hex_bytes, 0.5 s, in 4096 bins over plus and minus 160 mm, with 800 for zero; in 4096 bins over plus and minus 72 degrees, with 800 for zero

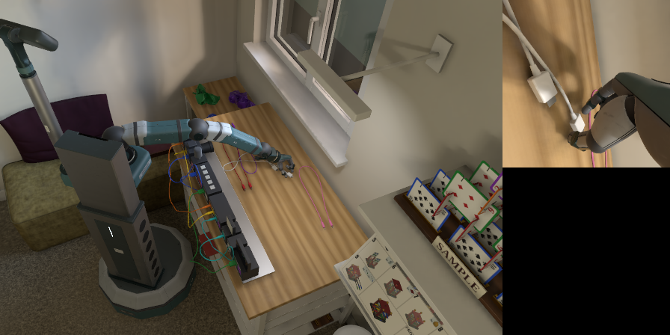R 256 1554 1340, 37 86 -35, 69 0 72, 20, tips 15 22 124, 16 71 125, 6 43 75. Base. Camera 2351, 3 75 66, 100 -4 0

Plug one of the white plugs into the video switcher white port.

8107FB821800800800DBF7FC8467FF8017D8800800800800800800800
